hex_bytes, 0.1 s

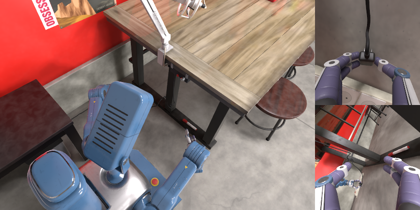R 256 1231 644, -5 14 99, 51 86 -9, 75, tips 0 -47 146, 12 46 147, -12 46 147. L -288 1445 1022, 11 99 2, -43 6 -90, 30, tips 0 22 145, 12 -24 146, -12 -25 146. Camera 1491, 3 81 58, 100 -3 0

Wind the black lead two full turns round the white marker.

8008008008008008006528008008008008008008008008007FA7FE816800800800E26800800800800800800800800800
